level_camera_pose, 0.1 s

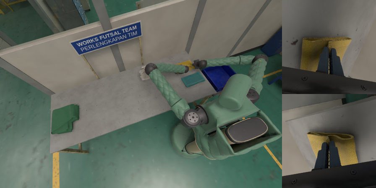R 570 1319 1098, -21 77 61, 22 64 -73, 4. L 358 1319 1033, -21 76 62, -23 -65 72, 4. Base. Camera 2160, -8 88 46, 100 9 0
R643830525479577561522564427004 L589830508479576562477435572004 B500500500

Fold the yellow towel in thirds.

R643832523478575562521566428000 L590832506478574563478433571000
